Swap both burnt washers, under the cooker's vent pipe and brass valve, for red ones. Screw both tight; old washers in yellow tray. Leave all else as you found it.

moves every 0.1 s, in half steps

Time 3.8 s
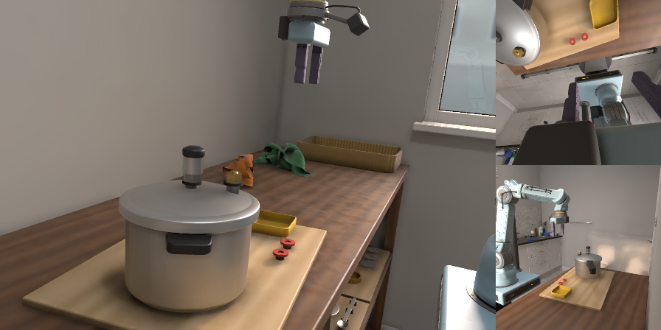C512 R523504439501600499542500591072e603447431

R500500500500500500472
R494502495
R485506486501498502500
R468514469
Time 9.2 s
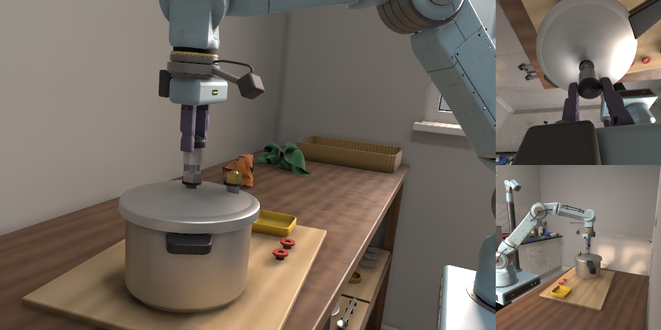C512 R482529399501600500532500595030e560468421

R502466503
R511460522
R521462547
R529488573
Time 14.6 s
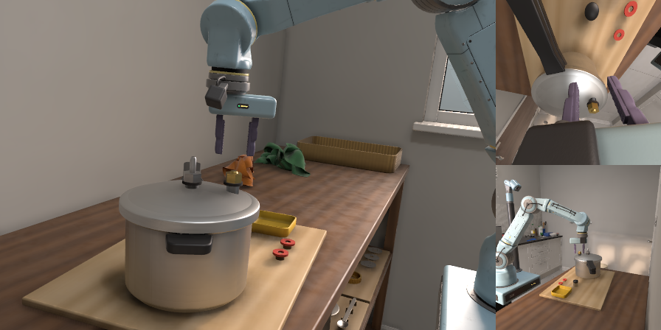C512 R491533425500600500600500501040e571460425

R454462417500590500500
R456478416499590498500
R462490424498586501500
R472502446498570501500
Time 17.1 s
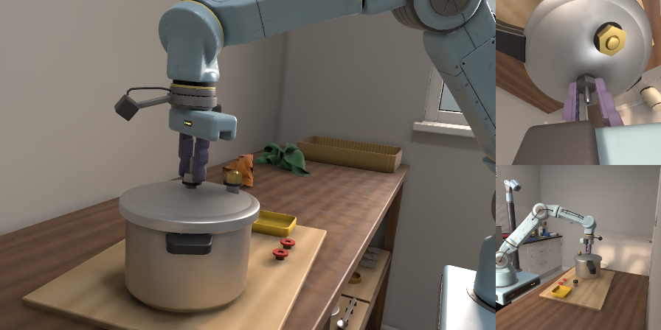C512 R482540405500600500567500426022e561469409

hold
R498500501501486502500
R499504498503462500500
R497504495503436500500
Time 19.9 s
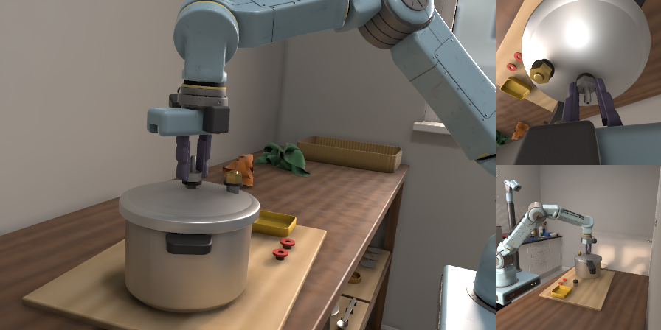C512 R485540405500600500431500427022e557472440

hold
hold
R500502500500500500512
hold
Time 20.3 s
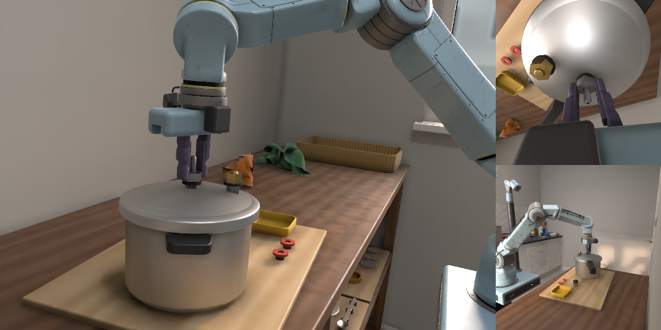C512 R485540405500600500435500424022e557472440

hold
hold
R502500499500504500500
R507500500500524500500
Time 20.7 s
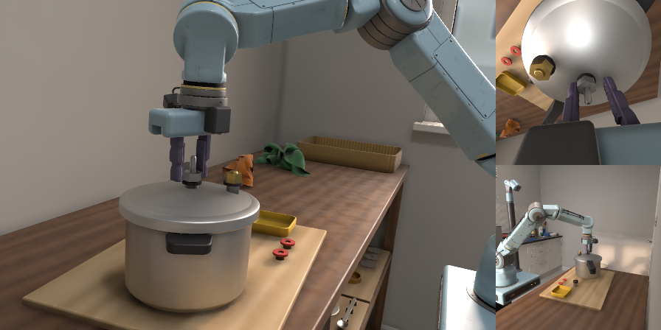C512 R486540405500600500434500425034e557472440

R512500499500548500500
R511498495498574501500
R508500490498592501500
R505500487500598500500
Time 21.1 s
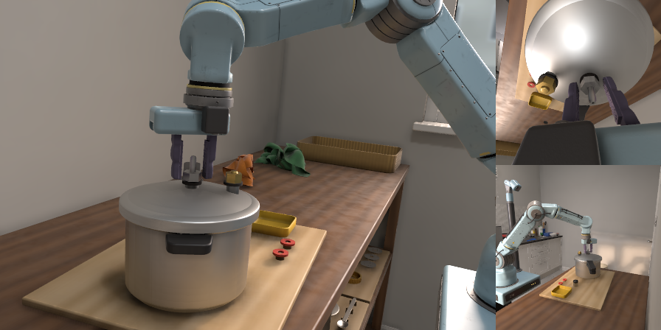C512 R488540404500600500405500468034e560469437

R501500484500602500500
R497498485500604500500
R495498486500604500500
R494500487498602501500
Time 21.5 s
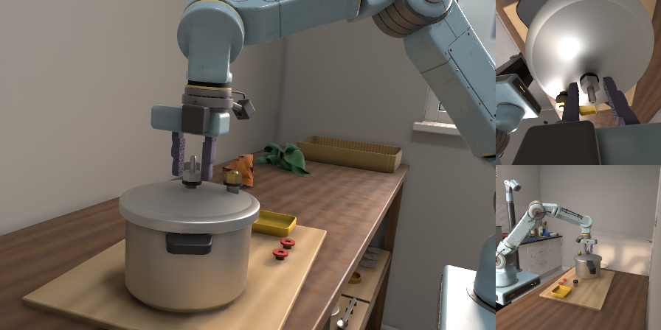C512 R487540401500600500410500544034e560468431

R492500489498604501500
R489500491500604500500
R487500492499606498500
R485500496497608500500
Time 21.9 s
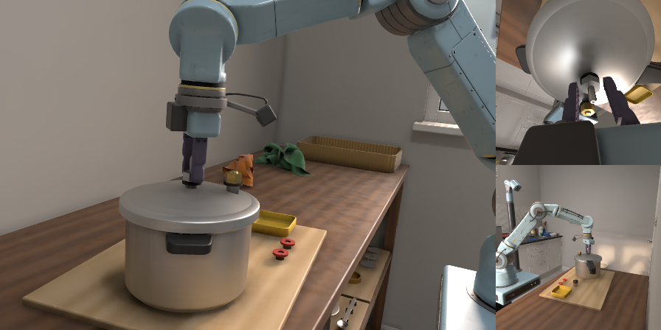C512 R485540399500600500469500595034e560468424

R484500499500610500500
R484502502500608500500
R486502505500608500500e494506485
R487500509498608501500
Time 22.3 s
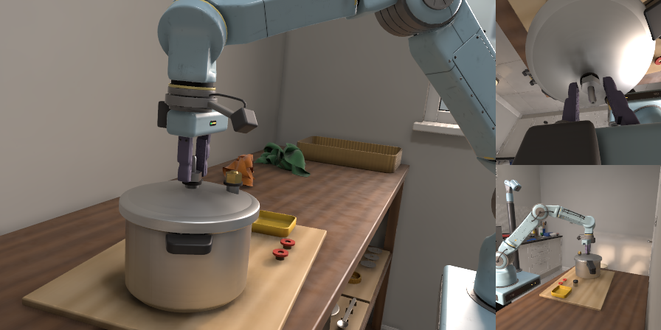C512 R482540399500600500549500587034e559470419

R490498510498610501500
R491500511499610498500
R493500515499608498500
R497500517498608501500
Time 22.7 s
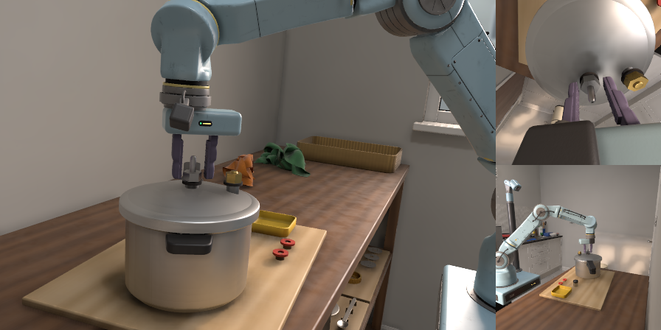C512 R480540402500600500598500522034e558470415

R502500516498608501500
R503500515500608500500
R506500513500608500500
R511500512498608501500
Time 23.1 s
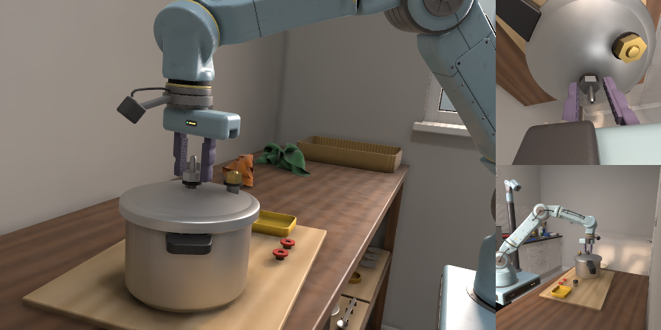C512 R480540405500600500582500442034e560470411

R511500509498598501500
R510500500500576500500
R509498496500552500500
hold
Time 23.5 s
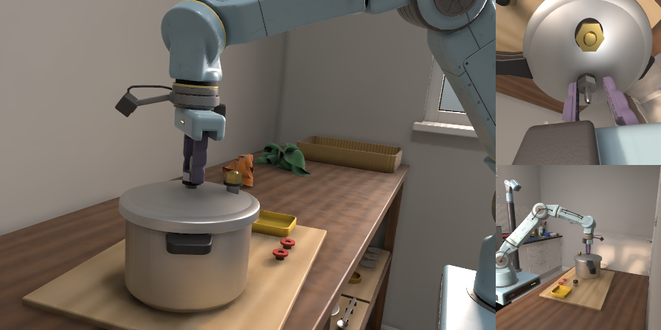C512 R483540406500600500535500406034e562469406

R502500499500504500500
R500500497500500500500
hold
hold
R499500498500500500466
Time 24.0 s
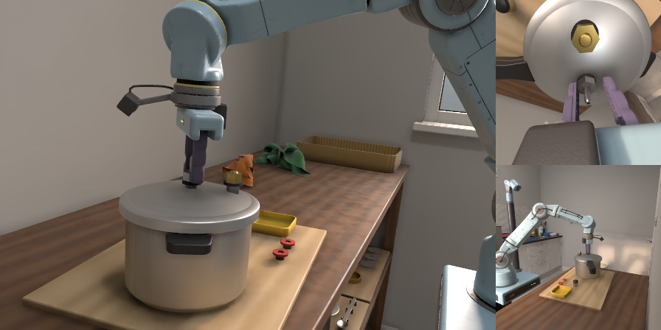C512 R483540406500600500533500406033e562469406

hold
hold
R502500499
hold
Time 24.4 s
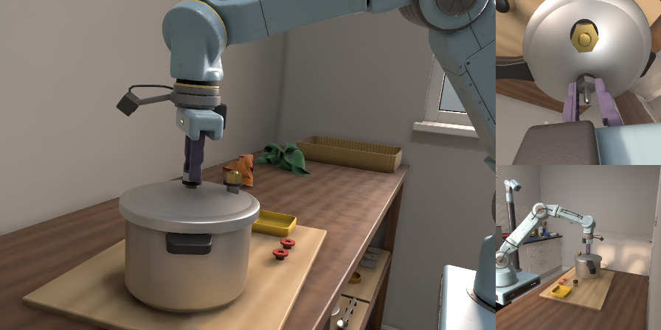C512 R483540406500600501533501406022e562469406

hold
R500500500500488500500
R497500500500466500500
R496500498500438500500
